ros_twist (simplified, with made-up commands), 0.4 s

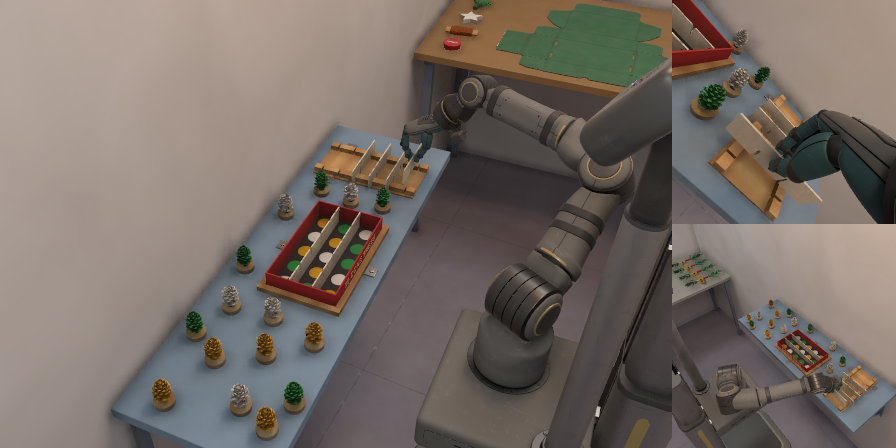R 374 -346 76, 6 0 -100, 100 3 6, 0, tips 13 35 104, 17 45 105, 4 45 105. Base. Camera 13 876 966, 31 -69 -65, -91 -41 0

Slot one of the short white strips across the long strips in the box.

twist: {linear: {x: 0.035, y: 0.181, z: 0.048}, angular: {x: -0.03, y: -0.02, z: 0.68}}
gripper: {position: 0.000}
thumb: {thumb_x: 0.000, thumb_y: 0.000, thumb_z: 0.000}
index: {index_x: 0.000, index_y: 0.000, index_z: 0.000}
middle: {middle_x: 0.000, middle_y: 0.000, middle_z: 0.000}
cmd_vel: {linear: {x: 0.000, y: 0.000}, angular: {z: 0.000}}
